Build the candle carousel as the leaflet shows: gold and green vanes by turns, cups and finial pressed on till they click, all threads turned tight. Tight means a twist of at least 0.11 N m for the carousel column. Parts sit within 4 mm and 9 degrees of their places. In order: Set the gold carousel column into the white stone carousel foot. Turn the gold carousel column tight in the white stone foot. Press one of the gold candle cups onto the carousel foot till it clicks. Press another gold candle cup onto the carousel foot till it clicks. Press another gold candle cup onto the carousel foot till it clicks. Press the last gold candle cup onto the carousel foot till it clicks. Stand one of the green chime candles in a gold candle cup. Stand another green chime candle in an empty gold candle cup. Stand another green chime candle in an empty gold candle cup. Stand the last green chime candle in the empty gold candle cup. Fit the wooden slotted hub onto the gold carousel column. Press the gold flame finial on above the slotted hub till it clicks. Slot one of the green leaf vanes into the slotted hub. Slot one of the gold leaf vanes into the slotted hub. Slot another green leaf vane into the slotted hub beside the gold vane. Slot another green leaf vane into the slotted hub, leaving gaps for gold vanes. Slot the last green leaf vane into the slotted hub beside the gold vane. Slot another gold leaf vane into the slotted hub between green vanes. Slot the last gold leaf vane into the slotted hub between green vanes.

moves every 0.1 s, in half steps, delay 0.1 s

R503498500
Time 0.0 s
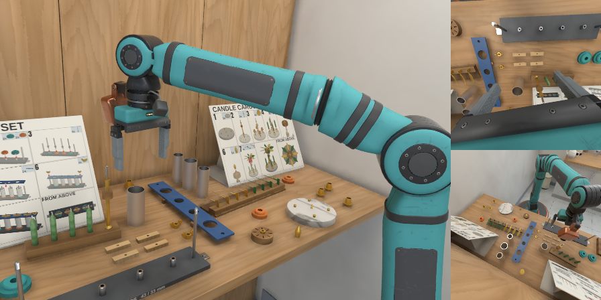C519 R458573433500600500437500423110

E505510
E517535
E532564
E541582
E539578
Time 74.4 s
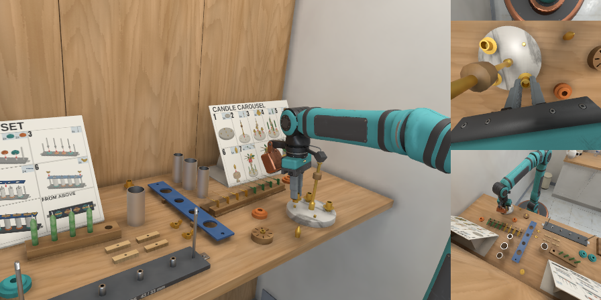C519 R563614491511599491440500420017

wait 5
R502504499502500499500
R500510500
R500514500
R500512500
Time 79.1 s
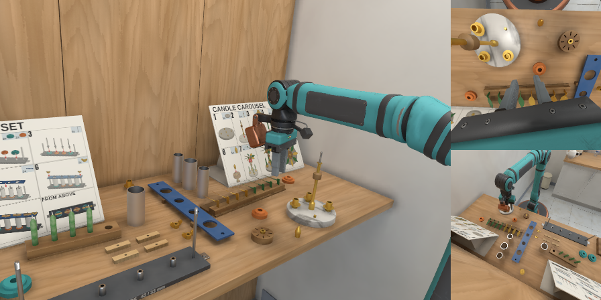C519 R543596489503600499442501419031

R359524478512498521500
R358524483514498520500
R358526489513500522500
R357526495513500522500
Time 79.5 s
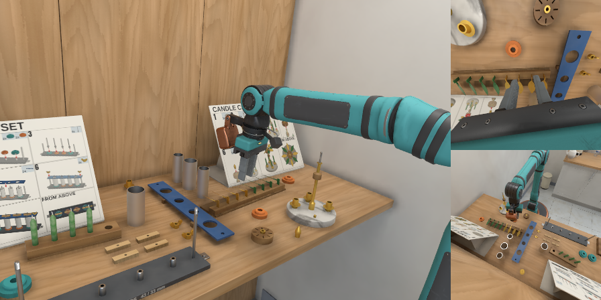C519 R519600486492599507443501418031

R357526502513504522500
R359524508515504521500
R359524519515508521500
R361524526515508521500
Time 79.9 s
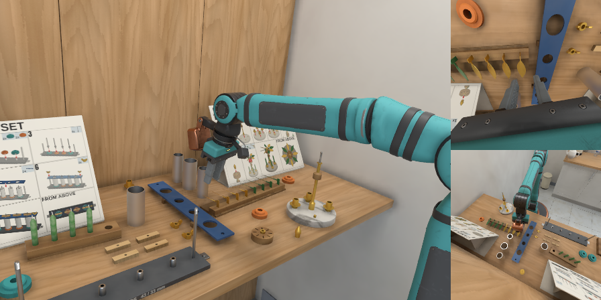C519 R494604487480597515441501419031

R362524535515512521500
R365524540516512521500
R366524547516516520500
R368524554517516520500
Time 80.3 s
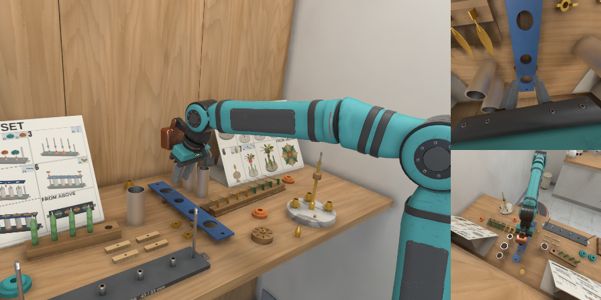C519 R470608493471592525436501423031

R371522558517518520500
R372522562517518519503
R373522561517518517500
R377520559517516517500
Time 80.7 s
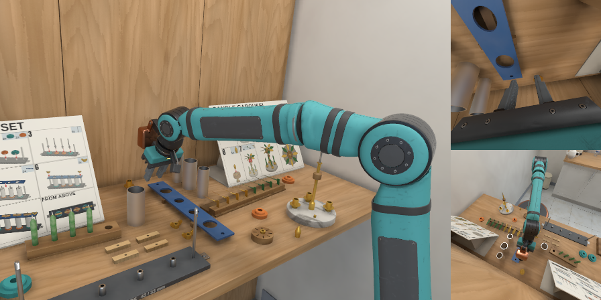C519 R447612503465586537428500431034

R397516549515514514500
R424512537512512511500
R456504520
R484502510505502504500
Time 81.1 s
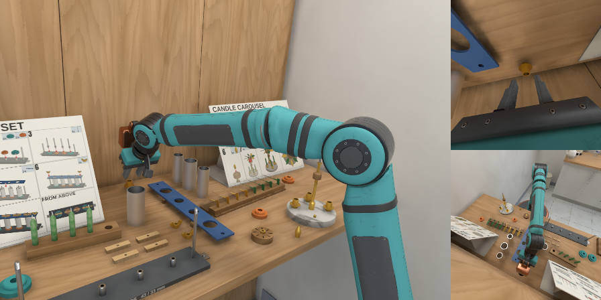C519 R430616511462580547422500437034

R497498503
hold
hold
hold
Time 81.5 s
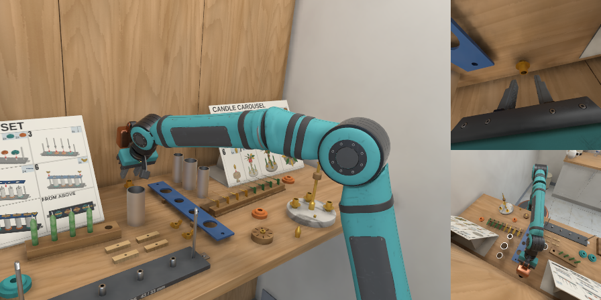C519 R429616512462579548422500437034

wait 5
R504496501
hold
hold
hold
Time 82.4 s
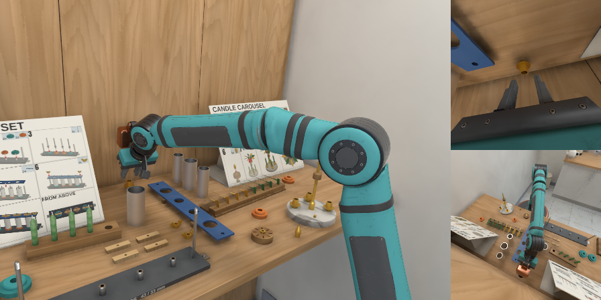C519 R429616512462579548422500437034

hold
R502512501
R502528504
R502540504
R503540503
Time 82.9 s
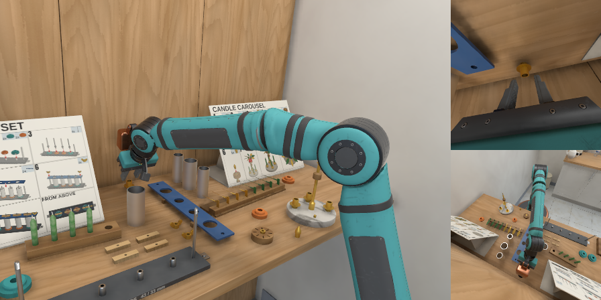C519 R429619512462579548422500437034

R502526501
R503512500
hold
hold
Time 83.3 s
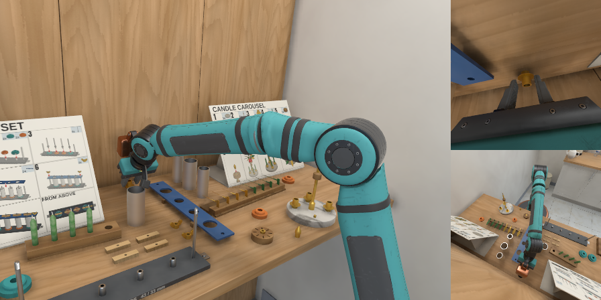C519 R429624513462579548422500437034

R501496498500500500465
hold
hold
hold
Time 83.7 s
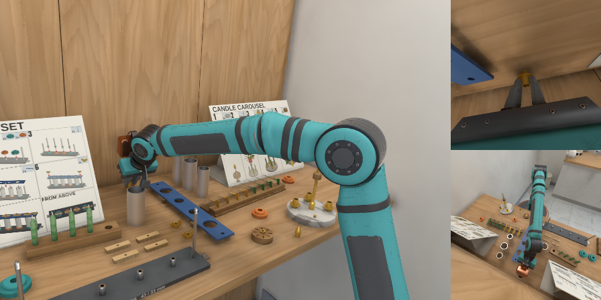C519 R429624513462579548422500437018

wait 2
R503478500
R508454496
R527424486500502500500
R550408473
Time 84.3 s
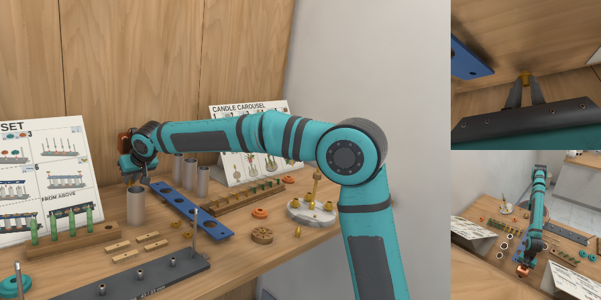C519 R430620512462579548422500437017

R581420457502504501500
R603442444502506501500
R616468436500506500500
R621478435498506499500
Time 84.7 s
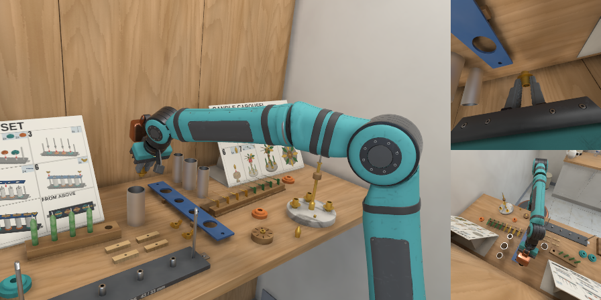C519 R443607505462578550420500439017

R621482436498506499500
R622482437498506499500
R623480437500508500500
R625480439500508500500
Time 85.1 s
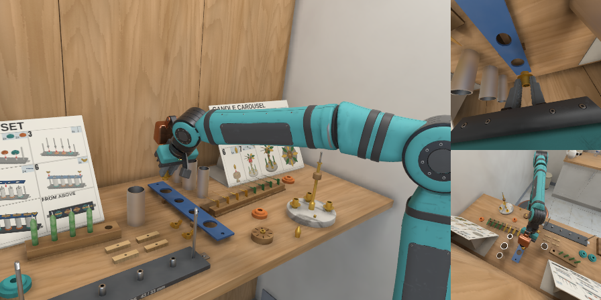C519 R464604494464579550418500442017

R627480445500510500500
R629482450498512499500
R632482456498514499500
R633482462498516499500
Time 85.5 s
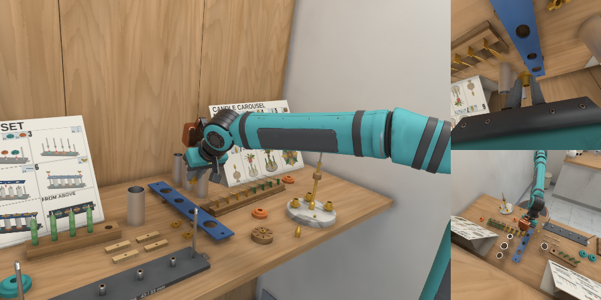C519 R486601484467579552415500447017

R635480467500518500500
R636480472501522498500
R638480479501524498500
R640480485499526497500
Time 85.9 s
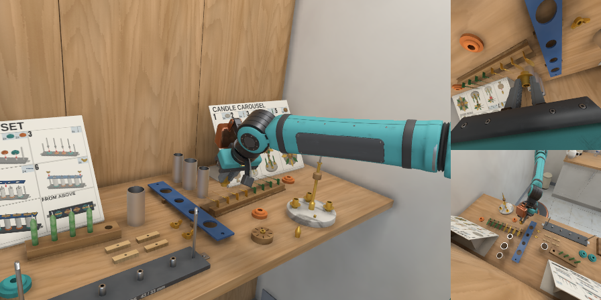C519 R510598479473578556410500457017

R642482492498526499500
R642480496500528500500
R642482501501530498500
R642480502501532498500
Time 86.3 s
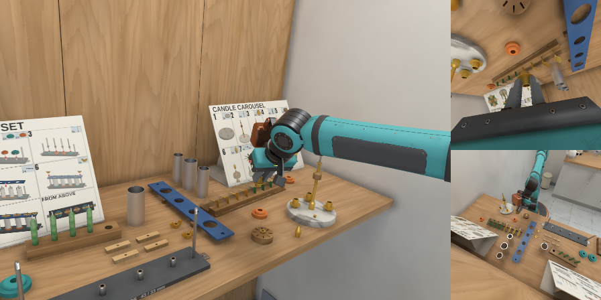C519 R534595477482579559404499472017

R642482503501532498500
R643484503500532498500
R637502503500530498500
R628528504500528498500
